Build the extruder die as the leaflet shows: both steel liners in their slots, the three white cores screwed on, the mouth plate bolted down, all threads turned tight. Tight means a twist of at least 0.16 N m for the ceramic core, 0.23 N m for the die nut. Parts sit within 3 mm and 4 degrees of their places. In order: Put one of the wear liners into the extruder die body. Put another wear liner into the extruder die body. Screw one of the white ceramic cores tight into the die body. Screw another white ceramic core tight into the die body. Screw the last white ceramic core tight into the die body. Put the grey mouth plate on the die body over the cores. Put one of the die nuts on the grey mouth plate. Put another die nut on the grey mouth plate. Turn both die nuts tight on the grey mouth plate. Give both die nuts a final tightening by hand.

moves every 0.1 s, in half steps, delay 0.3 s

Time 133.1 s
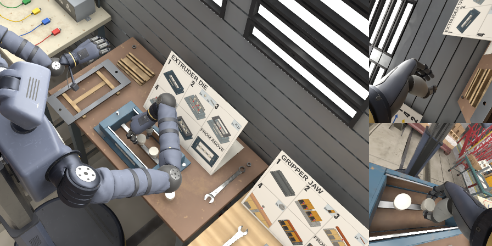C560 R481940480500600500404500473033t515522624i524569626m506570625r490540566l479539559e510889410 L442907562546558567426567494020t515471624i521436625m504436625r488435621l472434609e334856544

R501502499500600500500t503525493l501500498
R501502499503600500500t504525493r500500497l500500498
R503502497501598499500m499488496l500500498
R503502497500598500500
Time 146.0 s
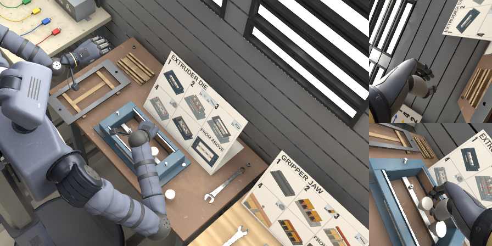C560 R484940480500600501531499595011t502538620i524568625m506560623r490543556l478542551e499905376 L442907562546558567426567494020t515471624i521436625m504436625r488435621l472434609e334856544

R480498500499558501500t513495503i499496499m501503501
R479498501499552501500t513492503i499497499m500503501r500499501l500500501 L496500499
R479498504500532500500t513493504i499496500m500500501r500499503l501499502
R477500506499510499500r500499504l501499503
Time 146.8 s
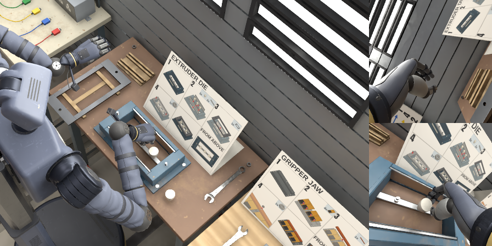C560 R484940478501600501585499553008t501540620i524565626m506560625r490542558l479541553e485917388 L442906561546558567426567494020t515471624i521436625m504436625r488435621l472434609e334856544

Rt513497502i499496499m500499500r500500502
hold
R499500499500500500500m500499500
hold
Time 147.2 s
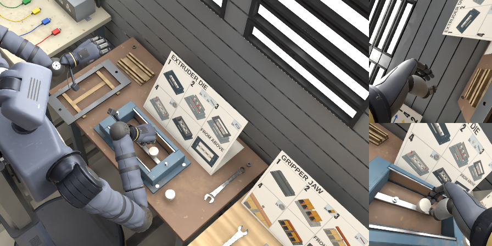C560 R485940478502600501585498553010t504536622i524563625m506559625r490541562l478539557e485917387 L442906562546558567426567494020t515471624i521436625m504436625r488435621l472434609e334856544

R496502501
hold
R500502500500500500500
hold
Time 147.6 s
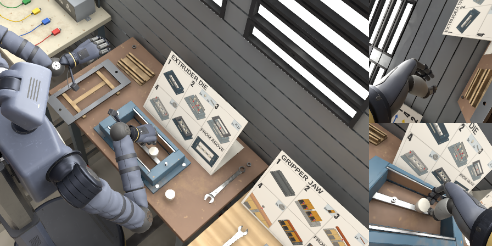C560 R486940478502600502585497552010t507535623i523561625m506558625r490541563l479539557e485917386 L442906562546558567426567494020t515471624i521436625m504436625r488435621l472434609e334856544

R497502500t507497501i500503500m500505500
hold
hold
R480504508497500503500t506497501i500502500m500503500r500500501l500500501
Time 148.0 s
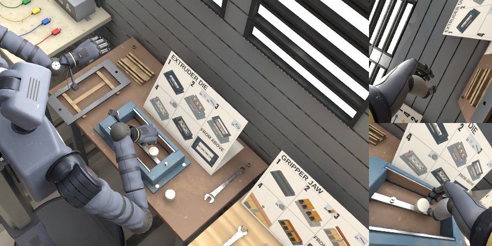C560 R486940477503600502585497552011t509534623i523560625m506558625r490541563l479539557e485916386 L442906562546558567426567494020t515471624i521436625m504436625r488435621l472434609e334856544

R467504513496494504500t506492502i501506501m500506501
R470504513496454504500t508486502i500510501m500510501r500500502l500500502
R479504510497412503500t508485502i500510500m500510500
R493504504499394501500t510491500i500507499m500507500e576446466
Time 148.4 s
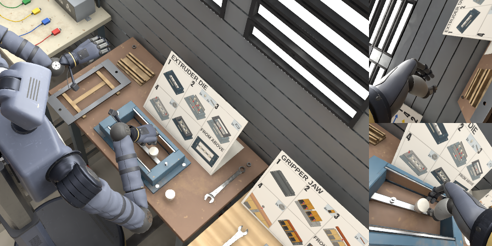C560 R486940478502600501586497551015t507534623i523563625m506564625r490541563l478539557e485917386 L442906561546558567426567494020t515471624i521436625m504436625r488435621l472434609e334856544

R503504497499390501500i500503500r500499501
R507504493500390503500t502498500i500501500
R506504494501392501500
R503502497501396501500t499501500
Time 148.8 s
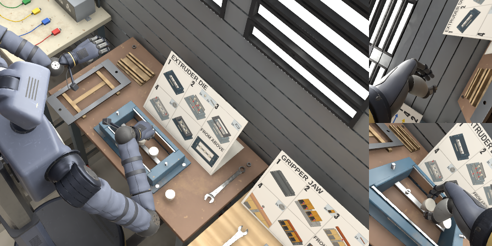C560 R481940480501600500538500592042t514519624i524575625m506575625r490541565l478539559e500906378 L441906562546558567426567493020t515471624i521436625m504436625r488435621l472434609e334856544

R501502499500400503500
R503502500500402503500
R503502500499400501500
R503502497500398500500
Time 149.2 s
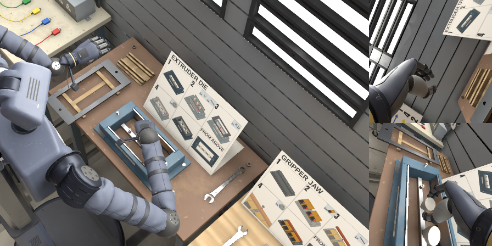C560 R481940479501600500470500595043t515517624i524575625m506575625r490540566l478539559e510895377 L441906562546558567426567494020t515471624i521436625m504436625r488435621l472434609e334856544

R500502497500394503500
R500502497499414501500t500508500i500492500m500492500
R500502500499452501500t500502500i500499500m500499500
Rt501510498i500495499m500495498r500501498l501500499
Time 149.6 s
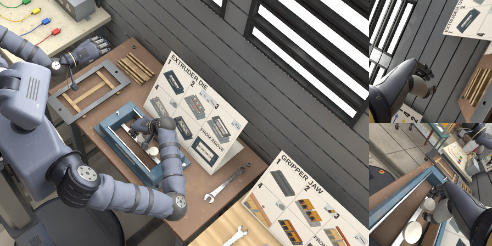C560 R482940480501600500414500550043t515518624i524575625m506575625r490540566l478539559e514889389 L442906562546558567426567494020t515471624i521436625m504436625r488435621l472434609e334856544

R501502496500500500500t500499500i500499500m500495500r500501500l501500500
R501502496500504500500i500501500m500496500
Rt500502500i500499500m500501500r500500501
Rt501514497i499495499m500497498r500500498l500500499
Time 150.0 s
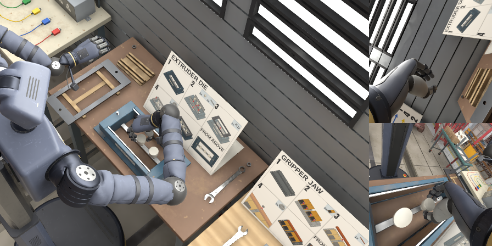C560 R481940480499600500401499512036t515521624i524572625m506572625r490540566l478539559e514887400 L441907562546558567426567493020t515471624i521436625m504436625r488435621l472434609e334856544

Rt502520495i499492498m500494497r500500497l500500497
Rt501510498i500496499m500496499
R500502497500514500500t501513498i500494499m500494499r500500497
R500502497500536500500t501515497i499493499m500493498r500500497l501501498e503500486
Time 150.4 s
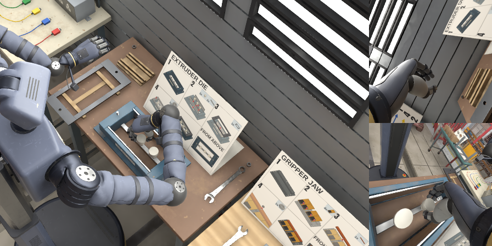C560 R481940480500600500401500514033t515522624i523571625m506570625r490541565l479539559e514887400 L441906562546558567426567494020t515471624i521436625m504436625r488435621l472434609e334856544

R500502497500552500500l501501498
R501502499500558500500t504519495i499493498m499492497r500500497l500501498
R501502499500560500500t508521494i499492498m499490496l500500498
R501502499501560499500t511523493i498491497m499489496r499500497l500500498
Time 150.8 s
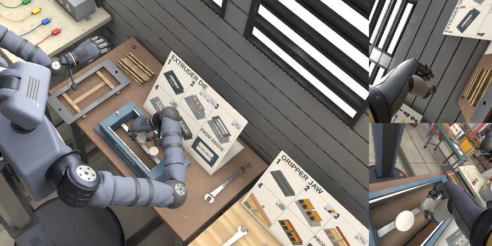C560 R481940480500600500403500526031t513524624i524569625m507570625r490541562l479540556e514887396 L441907562546558567426567494020t515471624i521436625m504436625r488435621l472434609e334856544

R501502499503552500500t513525493i497488497m499487496l500500498
R501500496501536501500t515524493i497487497r500501498
R500500494500524500500
R499502493500520500500t517524493l500501499
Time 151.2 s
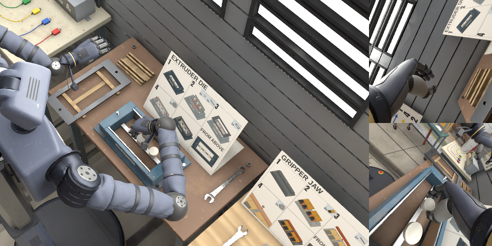C560 R482940480500600500423500564028t507526623i525569625m506569624r490541559l479540553e515888386 L442907562546558567426567494020t515471624i521436625m504436625r488435621l472434609e334856544

R499502493500520500500t518524493i497486496m500491497r499501499
R499502493500522500500
R496502493500522500500t521524492r499501499
R494502492499520501500
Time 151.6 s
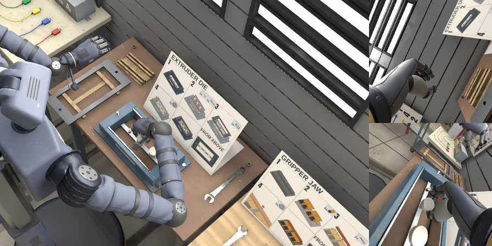C560 R482940480500600501439499579026t506527623i524569625m505566624r490541557l478541552e514889382 L442907562546558567426567493020t515471624i521436625m504436625r488435621l472434609e334856544

R494502492497520500500
R493502490497520500500
R493502490500522500500i497484496m500494498r500501500
R492502492500522500500
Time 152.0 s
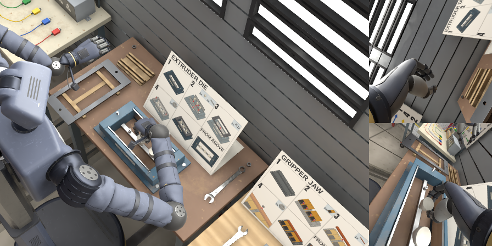C560 R483940481500600501453499588024t507528623i524569625m505565624r490542556l478542551e513890379 L442907562546558567426567493020t515471624i521436625m504436625r488435621l472434609e334856544

R490502490499520501500
R487500490499520501500
R487500490497520500500t520519494i498483495m500497499
R486502492497520500500t519518495i498484495m500498500
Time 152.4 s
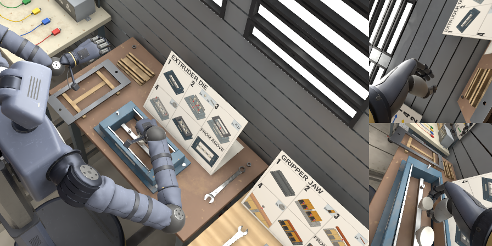C560 R483940481500600502465499594022t507529622i523569625m505563623r490543556l478542551e512892377 L442907562546558567426567493020t515471624i521436625m504436625r488435621l472434609e334856544

R483500492499520501500t509514496i499489497m501498499e490516521
R483500492499520501500t509513497i499491498
R483500492499528501500t510511497m500499499
R484500493499542501500t512510498
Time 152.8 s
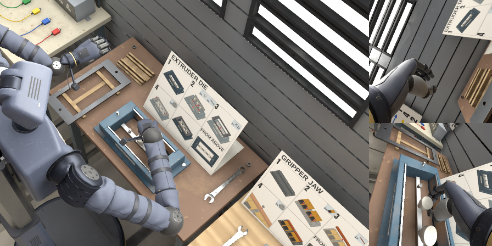C560 R484940481501600501480499598019t507531622i523569625m505561623r490543556l478542551e511894376 L442907562546558567426567493020t515471624i521436625m504436625r488435621l472434609e334856544

R486500492499554501500t514509498
R486500492500558500500t516508499
R486500494500560500500t513510499i499488498m500495500
R482500496499560501500i499489498
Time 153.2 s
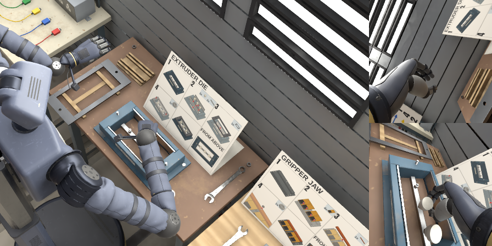C560 R484940480500600501508499600016t503534621i524569625m506562623r490543556l478542551e506899375 L442907562546558567426567493020t515471624i521436625m504436625r488435621l472434609e334856544

R480498497499558501500t512506499
R482498499497558500500t513502501m500499500
R482498499499550499500t513498502i499493499m501501501e455538568
R480498500500534500500t514495503i499495499
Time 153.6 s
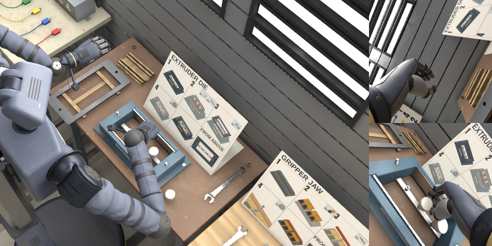C560 R484940479500600501545499589008t502539620i524567626m506559623r490543556l478542551e499906378 L442907562546558567426567494020t515471624i521436625m504436625r488435621l472434609e334856544

R480498503499522501500t513493503m500503501r500499501l501500501
R479498504499518501500t513492504i499497499r500499503l501499502 L496500499
R479498504499518501500t513491504m500502501r500499504l501499503
R482500504499518499500r500499504l500499503
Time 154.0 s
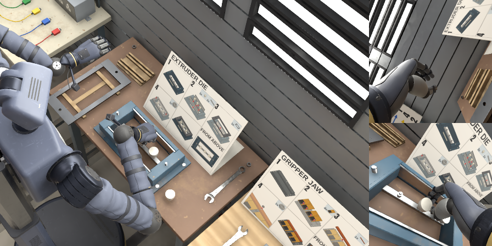C560 R484940479501600501575499566006t502542620i524565626m506559624r490543556l478542551e492913385 L442907561546558567426567494020t515471624i521436625m504436625r488435621l472434609e334856544

R483502506500514500500t514494503r500499503l500499503
Ri500497499m500501500r500499503l500499503 L499500499
R484502504499502501500 L499500499
Rt514494503r500500502
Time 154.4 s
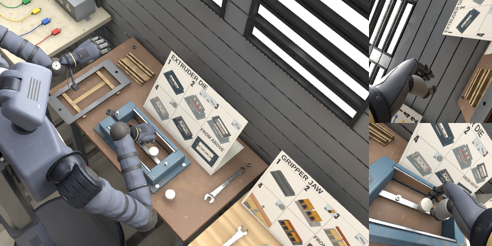C560 R484940479501600501583499556012t501537621i524566626m506562625r490542560l479541554e489914387 L442906561546558567426567494020t515471624i521436625m504436625r488435621l472434609e334856544

Rt514494503i499497500l501500501
R500500500500500500500r500500501
hold
Rl500500501
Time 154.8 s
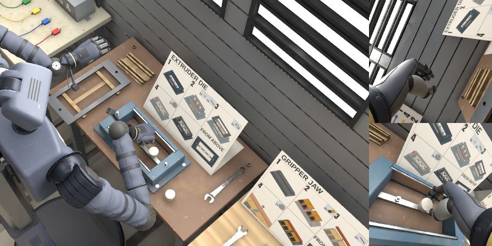C560 R483940479501600501585499553017t503533622i524567626m506562625r490541563l478539557e488915388 L442906561546558567426567494020t515471624i521436625m504436625r488435621l472434609e334856544

Rr500500501
R500502500500500500500
hold
hold
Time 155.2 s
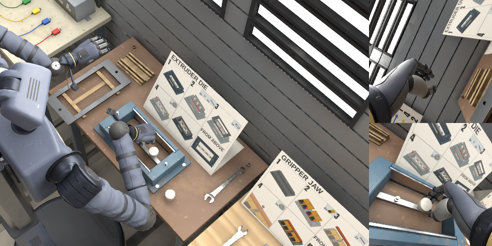C560 R484940478501600501585499553020t505530623i524566626m506563625r490541564l479539558e488915388 L441906561546558568426567494020t515471624i521436625m504436625r488435621l472434609e334856544

hold
hold
R489502506499502501500t509500500i500499499m500501500
R482504510499494501500t509496501i500503500m500506501
R482504510499454501500t509491501i500508499m500511500r500499501l500500501
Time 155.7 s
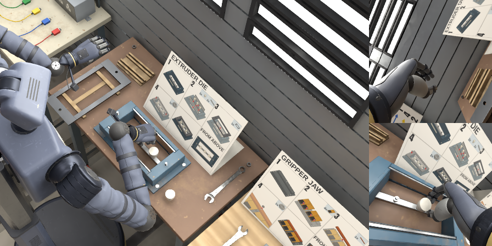C560 R484940478501600501585498552020t506529623i524565626m506563625r490541565l479539558e488915387 L441906561546558567426567494020t515471624i521436625m504436625r488435621l472434609e334856544

R486504508499412501500t509490501i500508499m500511500
R497504503499394501500t507494500i500506499m500508499e574444466
R504504496499392501500i500503500m500504500
R506504494500394500500t501499500m500501500
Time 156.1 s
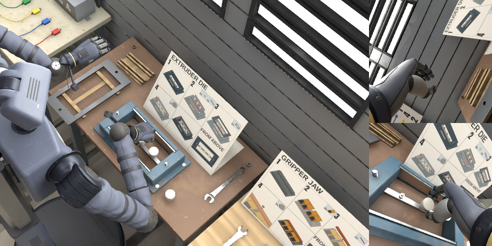C560 R482940479500600500571499570034t512522624i524572626m506571625r490540565l478539559e490914386 L441906562546558567426567494020t515471624i521436625m504436625r488435621l472434609e334856544

R504502496501396501500
R503502497501400501500e555434533
R503502500500404503500
R504502499499406501500t499500500
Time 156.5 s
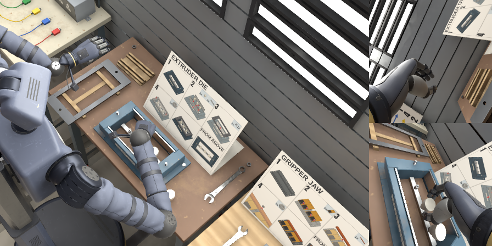C560 R481940479501600500499500600043t516518624i524576625m506576625r490540566l478539559e506900376 L441906561546558567426567494020t515471624i521436625m504436625r488435621l472434609e334856544

R504502499500406503500
R503502497500404503500
R501502499500396500500
R500502500500404500500t500506500i500495500m500495500
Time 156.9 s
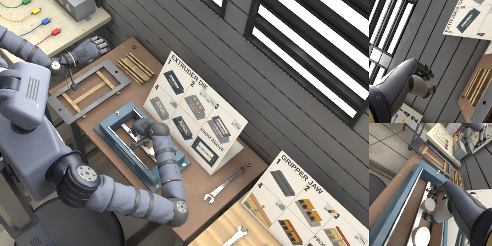C560 R481940480501600500434501575043t515518624i524576625m506576625r490540566l478539559e516887382 L441906562546558567426567494020t515471624i521436625m504436625r488435621l472434609e334856544

R500502500499442501500i500494500m500494500
R501502499499478501500t501508499i500497500m500497499r500501499l501500499
R503502494500496500500t501516497i499494499m500494498r500500497l501500497
R501502496500504500500t502524493i499490497m500491496
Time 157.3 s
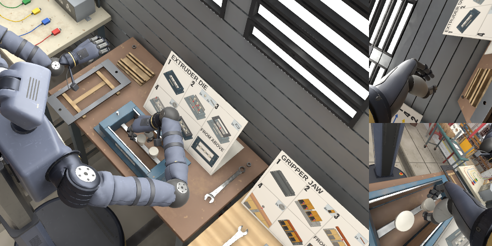C560 R481940480500600501401500516038t515520624i524573625m506573625r490540566l478539559e516885397 L441907562546558567426567494020t515471624i521436625m504436625r488435621l472434609e334856544

Ri499489497r500500497
Rt503523493i499487497m500488497r500500497l500500498
Rl501500498
Rr500500497l501501498
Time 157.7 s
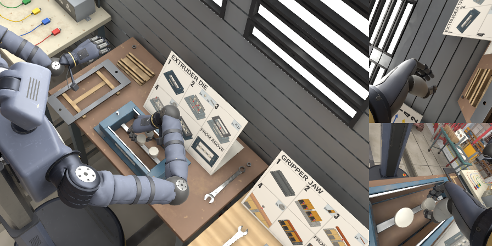C560 R482940480500600500401500514031t515525624i524570625m506571624r490540563l479539557e516885400 L441906562546558567426567494020t515471624i521436625m504436625r488435621l472434609e334856544

R500502497500506500500t502524493r500501497l500501498
R500502497500528500500
R500502497500550500500i498489497r500501498l500500498
R501502499500558500500e503502469
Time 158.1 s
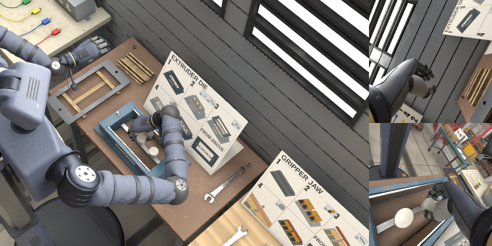C560 R482940480500600500401500514030t515524624i524569625m506569625r490540560l479540554e516885400 L441907562546558567426567494020t515471624i521436625m504436625r488435621l472434609e334856544

R503502500500560500500t509524493r500501498l500501498
R503502500501560501500t513524493m498487496
R503500500501556501500t516524493m498487495r499501499
R501500499500542500500
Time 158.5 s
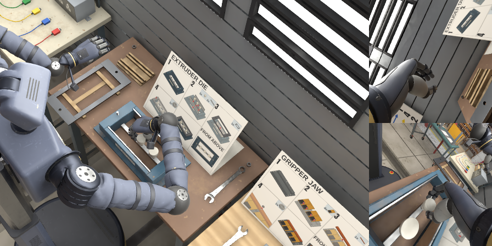C560 R481940479500600500412500548029t507525623i525568625m507571625r490541558l479540552e516886392 L441906561546557567426567494020t515471624i521436625m504436625r488435621l472434609e334856544

R500500494500528500500t518524493i497489497m500490496r499502499
R499502493500522500500
R496502493500520500500t519523493i497488497m500493498
R496500493500520500500
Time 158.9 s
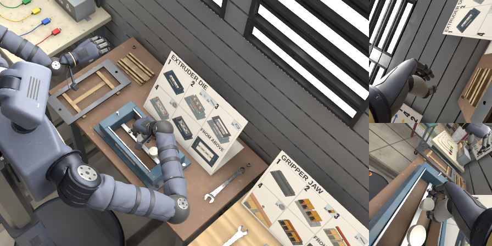C560 R482940480500600500434499575026t507527623i525569625m505566624r490542556l478541551e516886384 L441907562546558567426567493020t515471624i521436625m504436625r488435621l472434609e334856544

R496500490499520499500t521523493i497487497
R493502490499520499500
R492502492499520501500i497485496 L500498494
R490500490499520501500
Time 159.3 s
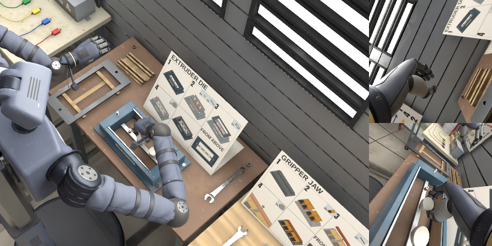C560 R483940481500600501446499584024t507528623i525569625m506565623r489543556l478542551e516887381 L442907562546558567426567493020t515471624i521436625m504436625r488435621l472434609e334856544

R490502490499520501500
R489502489499520501500
R486500489497526500500t519519493m500499499
R486502489497540500500t519517494i497485496
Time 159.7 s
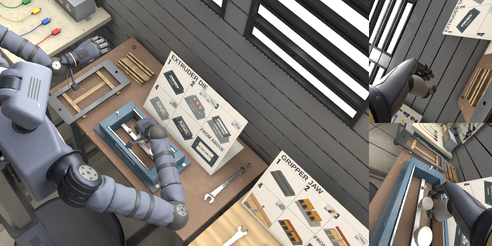C560 R483940481500600501459499591022t508530623i524570625m506563623r489543556l478542551e515888379 L442907562546558567426567493020t515471624i521436625m504436625r488435621l472434609e334856544

R484502490499552501500
R483500492499558501500t509514496i499490498m500499500
R480500492499560501500
R479500493499560501500e463550537
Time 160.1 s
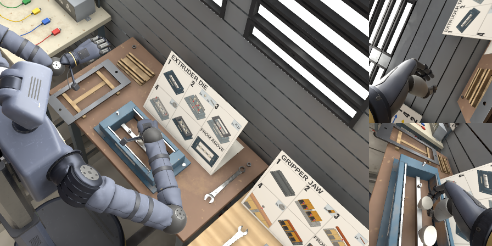C560 R484940480501600501482499598018t508532622i523569625m506562622r489543556l478542551e513890377 L442907562546558567426567493020t515471624i521436625m504436625r488435621l472434609e334856544

R482498493500554500500t512513497i499487497m500495499
R483498494500540500500t513510498
R483498497499526501500t514507500i498489498m500496500
R483498497497520500500t514503501i498491498m500499501
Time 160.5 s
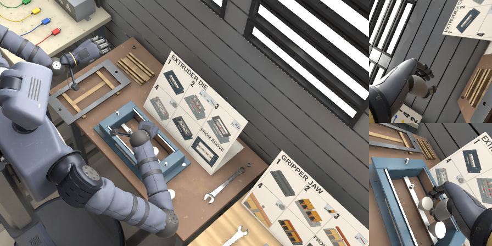C560 R484940480500600501526499597012t502538620i524568625m506561622r489543556l478542551e507898376 L442907562546558567426567494020t515471624i521436625m504436625r488435621l472434609e334856544

R483498497499518499500t514499502i498493499m501501501
R482498496500518500500t514496502i499495499m501503501
R483498497499518501500t514495503i499496499r500499501l500500501
R484500499497518500500t514495503i499496499m500502501r500499502l501499502
